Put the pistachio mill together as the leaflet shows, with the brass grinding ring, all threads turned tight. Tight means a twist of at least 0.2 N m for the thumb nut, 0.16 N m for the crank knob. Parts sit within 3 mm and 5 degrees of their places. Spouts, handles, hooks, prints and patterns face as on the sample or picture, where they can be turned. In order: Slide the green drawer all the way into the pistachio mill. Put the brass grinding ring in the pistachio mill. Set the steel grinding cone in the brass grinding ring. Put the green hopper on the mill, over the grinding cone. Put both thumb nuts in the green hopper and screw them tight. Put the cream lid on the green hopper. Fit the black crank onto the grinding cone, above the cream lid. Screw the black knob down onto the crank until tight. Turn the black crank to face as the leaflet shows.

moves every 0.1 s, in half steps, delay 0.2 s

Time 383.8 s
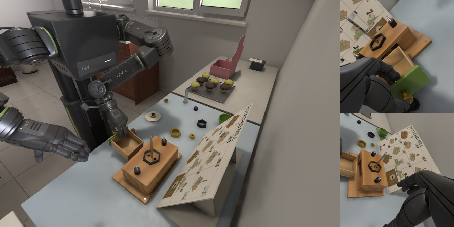C538 R440580310500600500597500526081t513490603i518589604m503590605r489590602l476588586e347541321 L447626373490599507417488555026t513481604i520442605m505442605r491465547l482465542e490544418

hold
hold
L500500503500500500500
hold
hold
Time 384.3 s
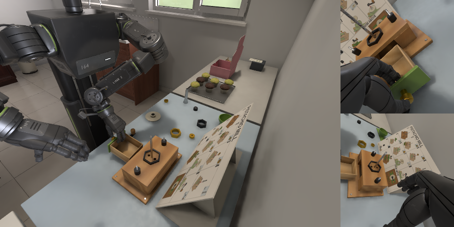C538 R440580310500600500597500526081t513490603i518589604m503590605r489590602l476588586e347540321 L446630370489599506413487548026t513482604i520443605m505443604r491465547l482465542e486546415

hold
L502498504
R501496506 L504500505
hold
hold
R499498504
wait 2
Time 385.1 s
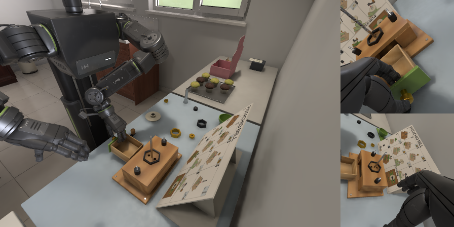C538 R440579310500600500597500526081t513490603i518589604m503590605r489590602l476588586e347539321 L447630371489599506413488548026t512482604i520443605m505443604r491465547l482465542e487546415

L502498501500498500500
L504498501500496500500
L508496499500494500500
L511496496500494500500
L512496494
L513498493500496500500
L513498493
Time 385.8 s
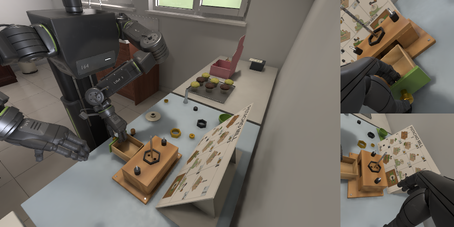C538 R440579311500600500597500526081t513490603i518589604m503590605r489590602l476588586e347540321 L448630370489599506412488546026t512482604i520443605m505443604r491465547l482465542e487546415

L511498493
L505498494
L501500493
L498500496501500498500
L497500498t504472490i498513496m500511496r500499500
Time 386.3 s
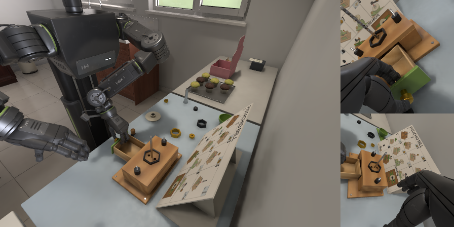C538 R440579311500600500597500526081t513490603i518589604m503590605r489590602l476588586e347540321 L450630368489599506411488544026t512482604i520443605m505443604r491465547l482465542e487546416

hold
hold
L499498502
hold
hold
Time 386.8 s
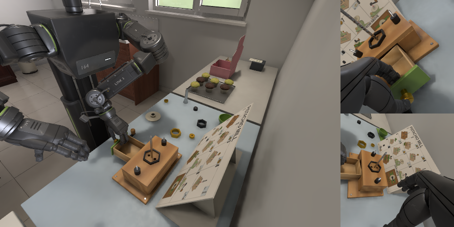C538 R440579311500600500597500526081t513490603i518589604m503590605r489590602l476588586e347540321 L450630367490599506411488544026t513482604i519443605m506443605r491464547l482465542e486547415

hold
hold
L499498502
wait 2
L500498503500502500500
L500498503500504500500
L500498503501506498500
L500498503501506498500
hold
Lt502473491
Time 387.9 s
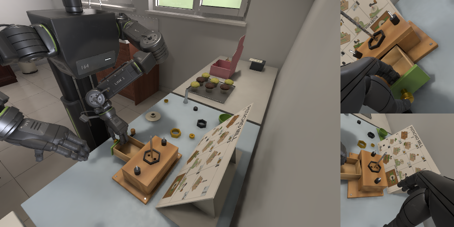C538 R440579311500600500597500526081t513490603i518589604m503590605r489590602l476588586e347540321 L450630367490599507412488545026t514481604i519443605m506443605r491464547l482465542e486546415

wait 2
L500498503500502500500
L503498502500504500500e506508505
L507498501498506499500e511510509
L510500500498506499500e511512509
L510498500500506500500e511514511
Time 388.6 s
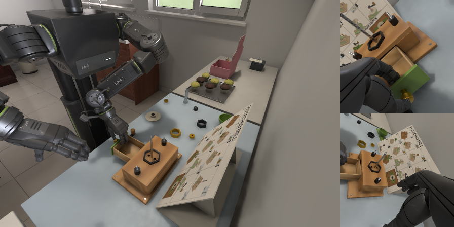C538 R440579311500600500597500526081t513490603i518589604m503590605r489590602l476588586e347540321 L450629367491599507413488548026t514481604i519443605m506443605r491464547l482465542e487546415

L508498499500506500500t501473490e511514511
Le507510508
hold
L500500503
hold
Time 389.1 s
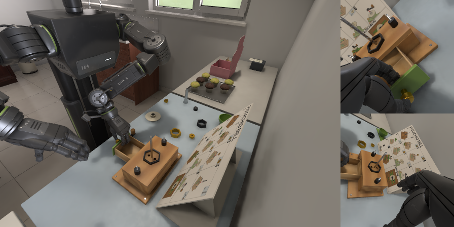C538 R440579311500600500597500526081t513490603i518589604m503590605r489590602l476588586e347540321 L452629367491599507415489551026t514481604i519442605m506443605r491464547l482465542e489549417

hold
hold
L504498501498502499500t500473491
L509500502498506499500
L519502502498510496500e509504507
L526506500496512492500e515512514
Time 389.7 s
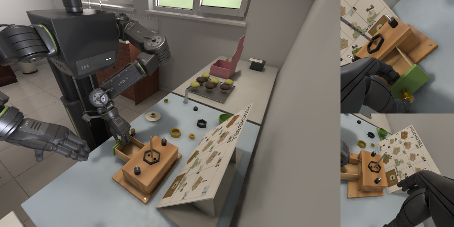C538 R440579311500600500597500526081t513490603i518589604m503590605r489590602l476588586e347540321 L452630367492599507415489552026t514481604i519442605m506442605r491464547l482465542e489549418

L531512496493510487500e508516509
L531516493491508483500e500514503
L533518487491506483500
R498498503 L532514485493504487500
L528510484495502491500e502516504
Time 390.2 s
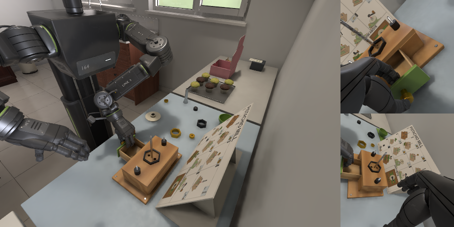C538 R440579311500600500597500526081t513490603i518589604m503590605r489590602l476588586e347540321 L458632366499600504418497557026t513481604i519442605m506442605r491464547l482465542e491551419

L523504487e507520511
L515502494e505514506
Le504508505
hold
L500498500
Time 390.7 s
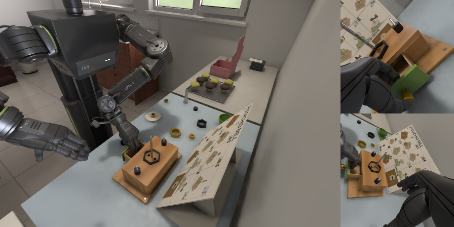C538 R440579311500600500597500526081t513490603i518589604m503590605r489590602l476588586e347540321 L463634363504600501419503558026t513481604i519442605m506442605r491464547l482465542e492554420

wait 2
Lt500479494i500510498m499508498
Lt500493498i500504499m500503499
Lt500501500i500499500m500499500
Lt500501500i499499500
Lt500501500i499498500m500498500
Lt500501500i500498500m500498500
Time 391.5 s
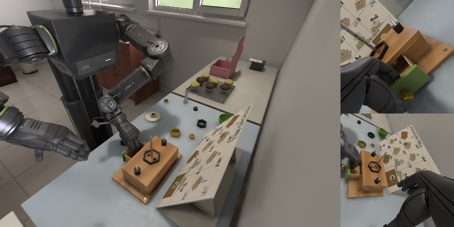C538 R440579311500600500597500526081t513490603i518589604m503590605r489590602l476588586e347540321 L463634362505600501419503558029t513483604i520442605m505442605r491464547l482465542e492554421

Lt500505500i500495500m500494500r500501501l500500501
Li501495500l500501503
Lt500502500r500501505l500502505
Lr500501504l500501503
Li500499500
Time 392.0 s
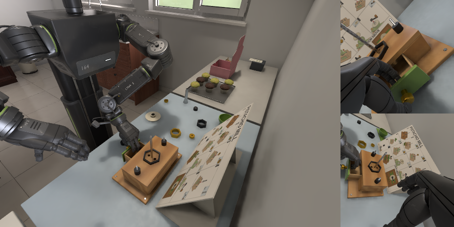C538 R440579311500600500597500526081t513490603i518589604m503590605r489590602l476588586e347540321 L463634362505600501419503558039t513488604i519436605m505436605r491465548l482465544e492554421

L499488504r500501503l501500501
L498476503e501476496
L492460507l500500501e499456492
L484448511499498502500r500500502l500500501e492436484
Re501500498 L467454523500496503500l500500501e483434479
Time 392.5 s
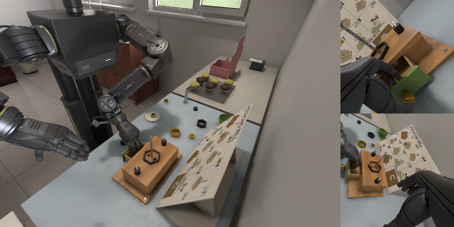C538 R440579311500600500597500526081t513490603i518589604m503590605r489590602l476588586e347540321 L463632363504600501419503558041t513488604i520435605m505435605r492466553l482467547e492553421

L450472535501494506500l500500501e472444474
L441498540501494506500l500500501e466468471
L442522539501494506500e464496472
L462542526l501500501e478522483
Re501502498 L487548510e492544497
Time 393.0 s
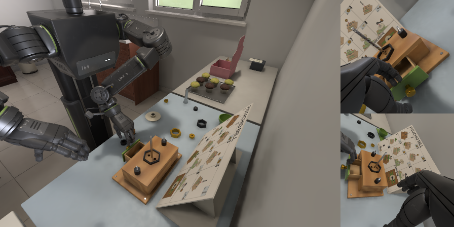C538 R440579311500600500597500526081t513490603i518589604m503590605r489590602l476588586e347540321 L456626366502600500417502556041t513488604i520435605m505435605r492466555l482467549e489542417

L515542494500500503500e511546511
L535526481e523544523
L544514476e524536524
L545506474500500500500e526536528
L541506476m500496501e522534524
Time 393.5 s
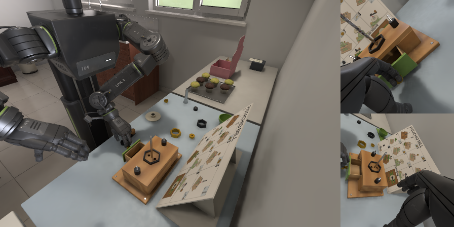C538 R440579311500600500597500526081t513490603i518589604m503590605r489590602l476588586e347541321 L454633368500600501416499555040t513488604i520435605m505435605r492466555l482467550e487548416

L533504480i500496500m500496501e517530521
L524504488m500495501e512522514
L518504493i500495500m500494502e509520512
hold
Li500496501m501495502
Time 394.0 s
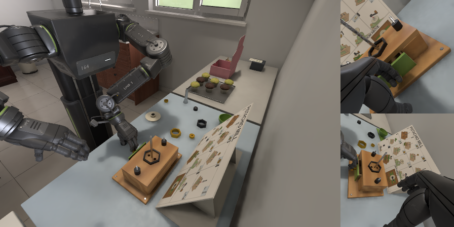C538 R440579311500600500597500526081t513490603i518589604m503590605r489590602l476588586e347540321 L461634363500600501416500555039t513488604i520436605m505436604r492466555l482467550e491554420

Li500500501
Li500501500
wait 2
L495498504i500501500
L489494507m501497500e496490495
L483480512e493468487
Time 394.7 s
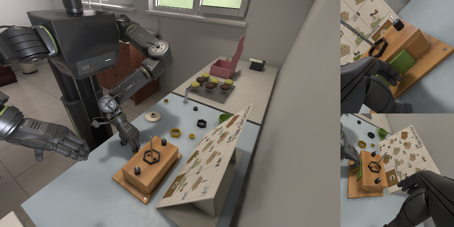C538 R440579311500600500597500526081t513490603i518589604m503590605r489590602l476588586e347540321 L462634363500600501416500555041t513488604i520434605m505434606r492466555l482467550e492555421

L479464514m500500499e491448483
L477448517m499502499e491434483
Re501496498 L479440517e489428484
Re501500498 L485446513m500502500e491436488
L490456510e493450492
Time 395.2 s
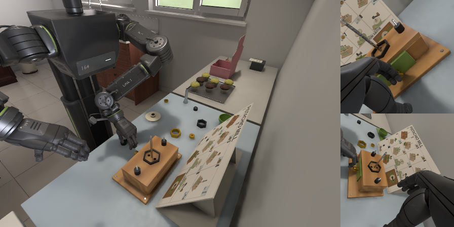C538 R440579310500600500597500526081t513490603i518589604m503590605r489590602l476588586e347540321 L459630364500600501416499555042t513488604i520435605m506432605r492466555l482467550e491549419

L494472505
hold
hold
hold
hold
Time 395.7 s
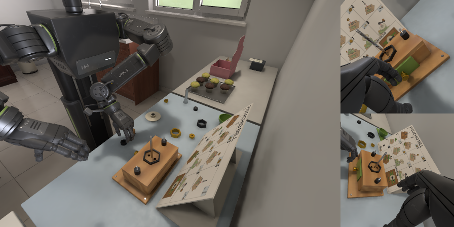C538 R440579311500600500597500526081t513490603i518589604m503590605r489590602l476588586e347539321 L457622366500600501416499555041t513488604i520435605m506434605r492466555l482467550e490540418

L511496509499506502500t500502500i500497500m500497500
L523494516496512502500t500508500i500491500m500491500e532502527
L546490528494524505500t500512500i500487500m500488500e560498559
L568486540491534508500
L590484550489548511500e592460617
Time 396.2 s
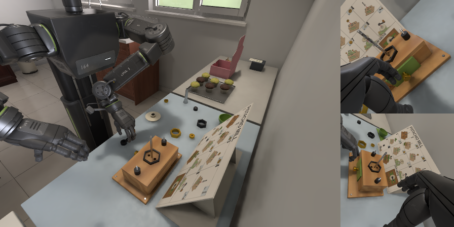C538 R440579310500600500597500526081t513490603i518589604m503590605r489590602l476588586e347539321 L459621367499600500418499558051t513492604i520429606m506428605r492466555l482467550e492539419

L606482559487556513500i500499500e590446638
L615486564488564516500e583450658
L618492566488568519500e567454661
L620502568488572521500e547458645
L617508565490572523500
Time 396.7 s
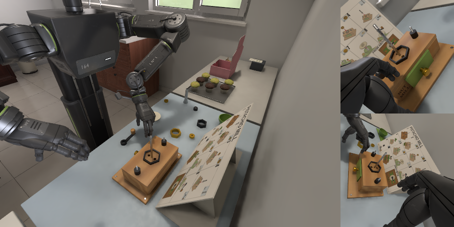C538 R440579311500600500597500526081t513490603i518589604m503590605r489590602l476588586e346539321 L478619376490599495443499582066t513500604i520421605m506422605r492466555l482467550e509533442

L595510554492560519500
L569504536492544514500
L547502521493532509500
L535506520498526509500e500500503
L534510521501522508500e502508504
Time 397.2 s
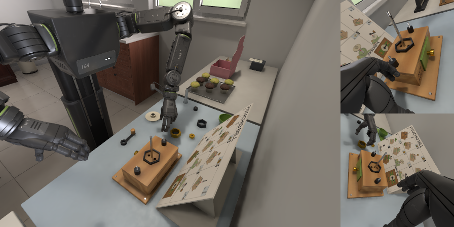C538 R440579311500600500597500526081t513490603i518589604m503590605r489590602l476588586e346539321 L497620386475597496481499598066t513500604i520421605m506422605r492466555l482467550e514525462

L534514524504522508500e506520512
L539516528504524508500
L549520531503534510500
L564526535500542513500e512570524
L563526533500542513500e509576517
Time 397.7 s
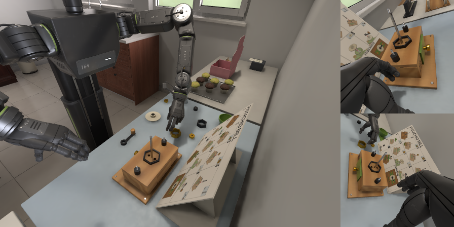C538 R440579311500600500597500526081t513490603i518589604m503590605r489590602l476588586e346540321 L504622390469595500498499600066t513500604i520421605m506422605r492466555l482467550e515527464

L552522530500534510500e506566512
L531514522e503544502
L515508514500510503500
hold
hold
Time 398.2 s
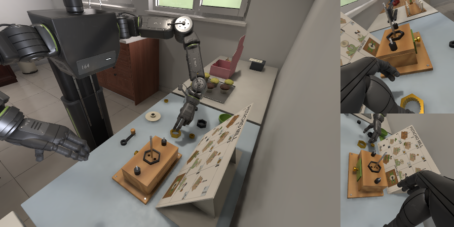C538 R440579311500600500597500526081t513490603i518589604m503590605r489590602l476588586e346540321 L514627395464593508521500598066t513500604i520421605m506422605r492466555l482467550e517539467

hold
hold
L499506502
L499514502e500520497
L496528502e499536504
L496542502e498548503
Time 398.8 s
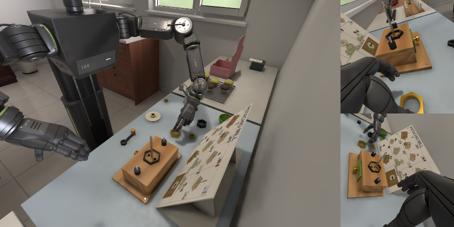C538 R440579311500600500597500526081t513490603i518589604m503590605r489590602l476588586e346540321 L514628395464593508522500598066t513500604i520421605m506422605r492466555l482467550e517540467

L496552502e497560498
L496558502e494560495
L496554502
L498544503
L498532503
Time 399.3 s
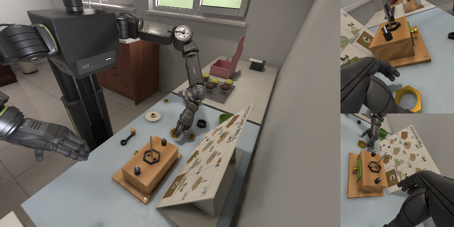C538 R440579311500600500597500526081t513490603i518589604m503590605r489590602l476588586e346540321 L514637395463593509522500598066t513500604i520421605m506422605r492466555l482467550e516549467

L500520503
L499512502
hold
hold
hold
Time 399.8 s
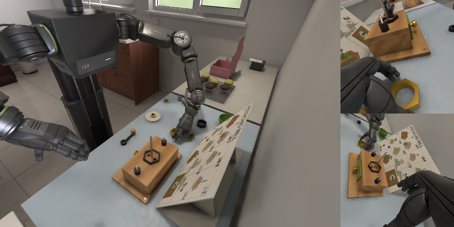C538 R440579311500600500597500526081t513490603i518589604m503590605r489590602l476588586e346540321 L513642395463593508522500598066t513500604i520421605m506422605r492466555l482467550e515554466

Lt500496500i500502500m500503500
Lt500494500i500504500m500505500
Lt500494500i500504500m500505500
Lt500494500i500504500m500505500
Lt499500500i500504500m500505500
Li500504500m500505500
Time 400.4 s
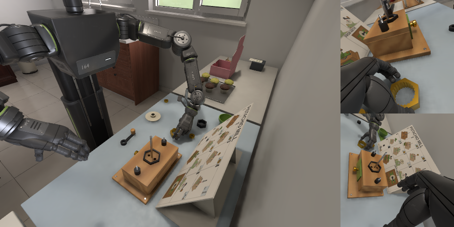C538 R440579311500600500597500526081t513490603i518589604m503590605r489590602l476588586e346540321 L513642395464593508522500598056t513495604i520425605m506427605r492466555l482467550e515555466

Lt500502500i500505500m500505500
Li500505500m500505500
Li500505500m499500500
Li500505500m500498500
L499498504i500505500m500498500
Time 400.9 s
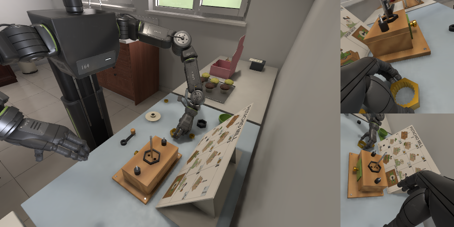C538 R440579311500600500597500526081t513490603i518589604m503590605r489590602l476588586e346540321 L513642395464593508522500598050t513495604i520433605m506434605r492466555l482467550e515555466

Lt500493500i500502499m500503499
Lt501481499i499507499m500510498r500499498l500500499
Lt502470495i499512497m500514496r500500497l500500498
Lt502469494i499515497m500514496
L499492502t502469493i499517496m499515496r500500498l501500498
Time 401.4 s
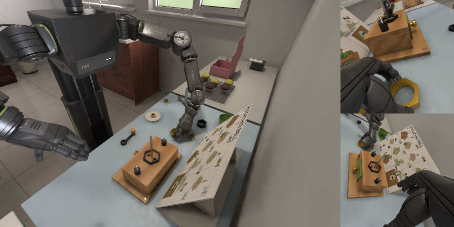C538 R440579311500600500597500526081t513490603i518589604m503590605r489590602l476588586e346540321 L513642395464593508522500598045t513493605i520435605m505435605r492466554l482467549e515554466

L499484502r500500498l501500498
L495468496500498500500r500500498
L493450489500496500500r500500498l500500498
L482430474500490500500
L473412459500484500500m500515496r500500498l500500498
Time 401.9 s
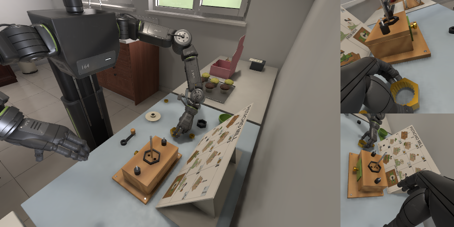C538 R440579311500600500597500526081t513490603i518589604m503590605r489590602l476588586e346540321 L513640395464593508521500598044t512492604i520435605m505435605r492466551l483467546e516553467

L465400445499478502500
L457392434499474502500
L455390427500472500500t503469493r500499499l500499499
L455388424500472500500
L453388423500472500500
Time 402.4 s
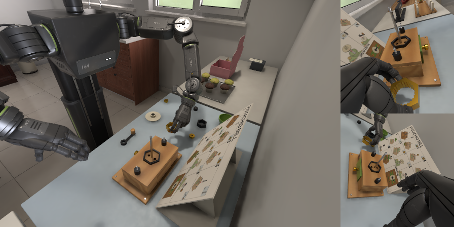C538 R440579311500600500597500526081t513490603i518589604m503590605r489590602l476588586e346540321 L507622385463593503508500600044t512492604i520435605m506435605r492467549l482467544e517539465

L454390422499472502500
L454392419499470502500r500499499l500499499
L454398416500468500500
L453410410500466500500
L456426407500462500500
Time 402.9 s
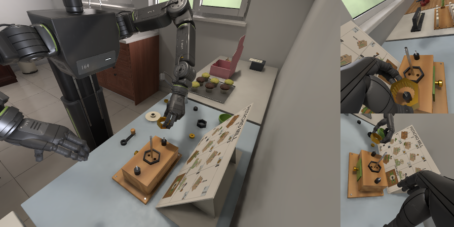C538 R440579311500600500597500526081t513490603i518589604m503590605r489590602l476588586e346540321 L499601368463593496489500599044t512492604i520435605m506435605r492465548l482465543e511518454

L459450410498460499500t504469493r499499499
L464474419498460499500
L474496439498466499500
L483508457498474499500
hold
